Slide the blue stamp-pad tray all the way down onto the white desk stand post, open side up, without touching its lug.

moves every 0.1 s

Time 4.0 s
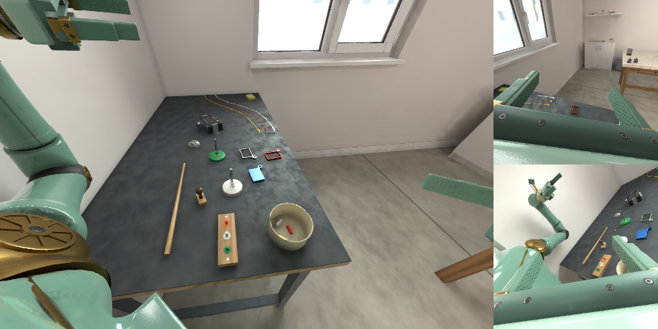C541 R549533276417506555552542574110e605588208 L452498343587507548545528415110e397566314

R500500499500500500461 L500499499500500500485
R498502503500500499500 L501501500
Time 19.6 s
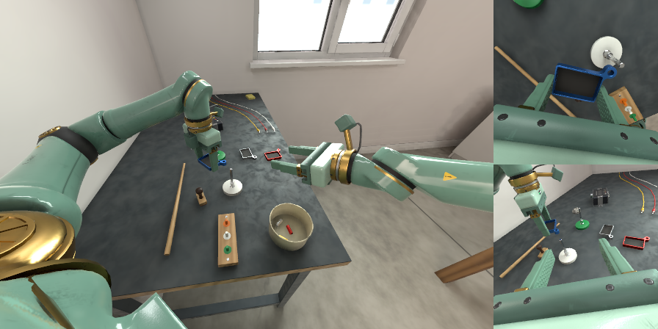C541 R522568334430534563567499574071e599519245 L469585349500600500573500432064e404551324

hold
hold
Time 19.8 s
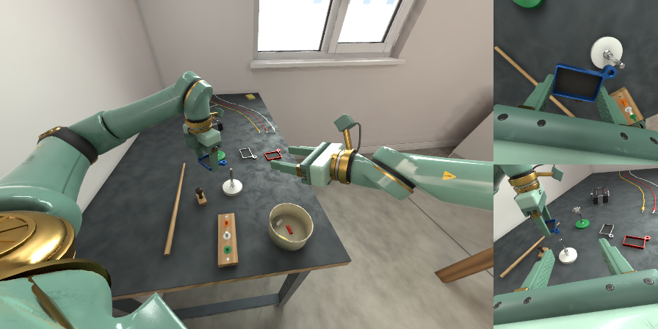C541 R522568334430534563567499574071e598519245 L469586349500600500573500432064e404551324

R500500499
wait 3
R499500499
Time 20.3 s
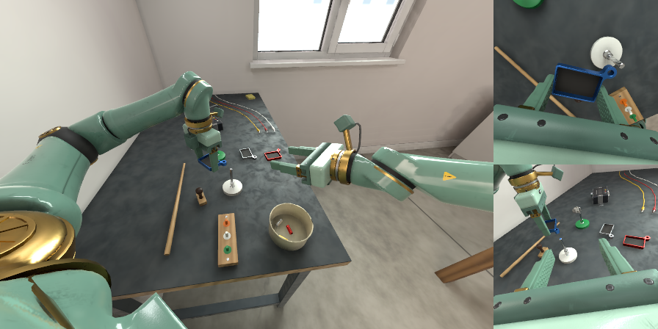C541 R522568334430534563567499574071e598519245 L469586349500600500573500432064e404551324

hold
hold
hold
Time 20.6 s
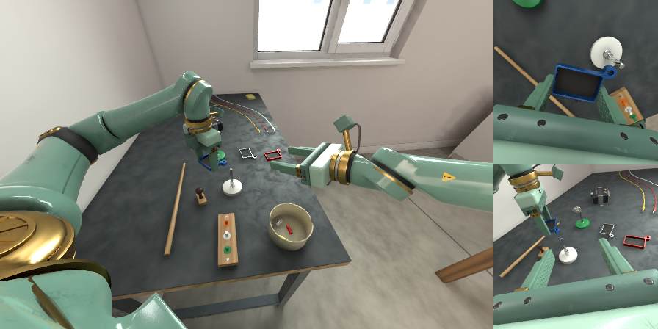C541 R521568334430534563567499574071e598519245 L469586349500600500573500432064e404551324

L502499498
L504500497501500500500
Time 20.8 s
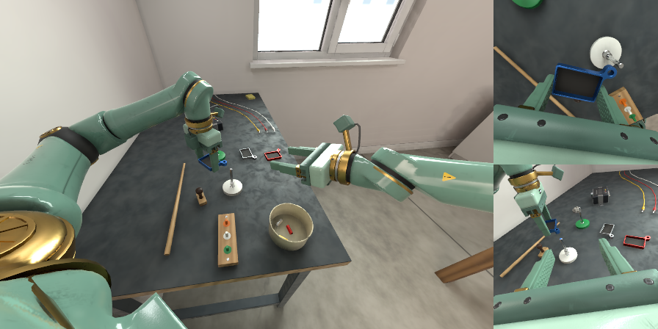C541 R521568334430534563567499574071e598519245 L470586349500600500573500432064e404551324

L508501496502500499500
L510502495
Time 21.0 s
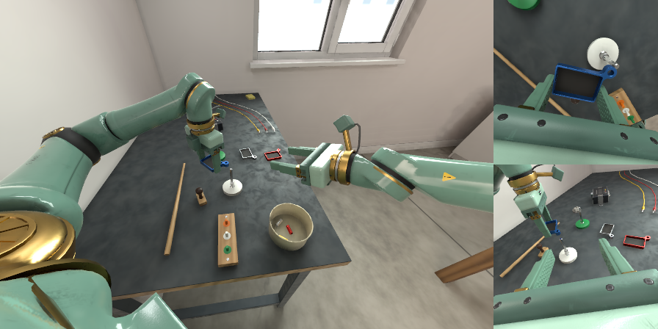C541 R521568334430534563567499574071e598519245 L471586348501600502573500432064e405551325

L510502495501500499500
L508503496
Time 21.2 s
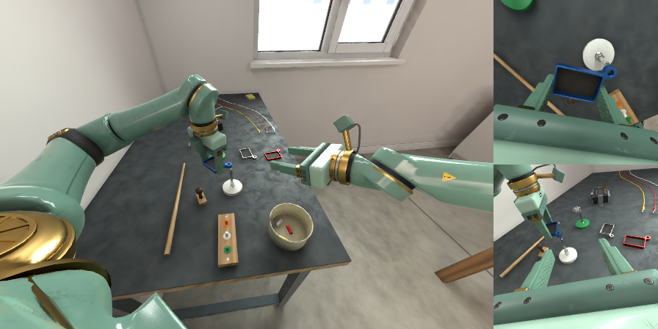C541 R521568334430534563567499574071e598519245 L473587347502600502573500432064e406552325

L505502497501500500500
R500499499 L502502498
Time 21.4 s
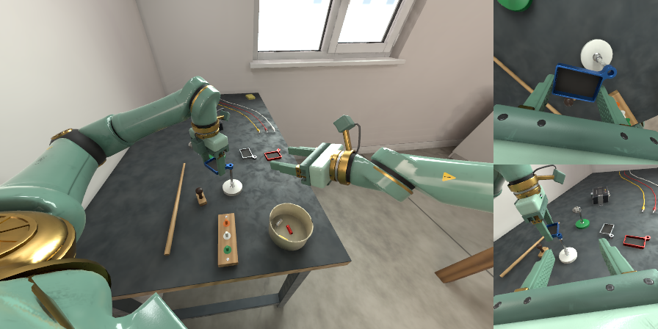C541 R521568334430534563567499574071e598519245 L474587347501600503573501432064e407553325

hold
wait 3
L499500500
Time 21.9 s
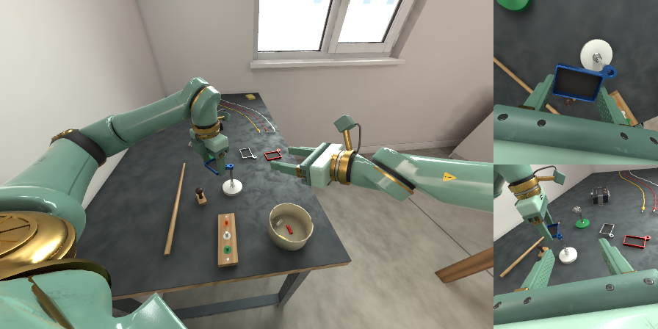C541 R522568334430534563567499574071e598519245 L474588347502600503573501432064e407553325

L499502500
L500503500
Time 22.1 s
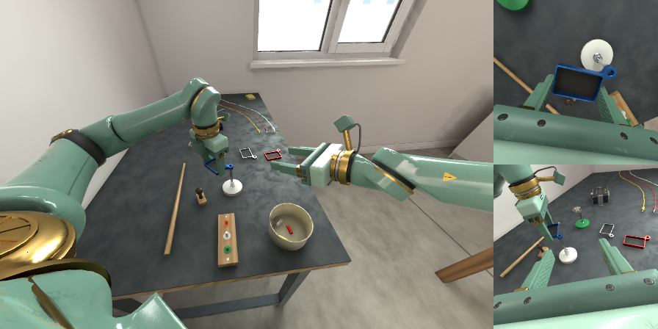C541 R522568334430534563567499574071e598519245 L474588347501600503573501432064e407553325

L500506500
L500508500
